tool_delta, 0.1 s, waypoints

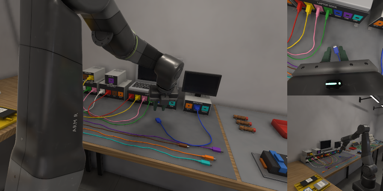R 90 322 605, -3 90 43, 100 0 8, 27. Base. Camera 392, 2 40 92, 100 -6 0

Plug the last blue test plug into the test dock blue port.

R499500500502500496500 B500500500
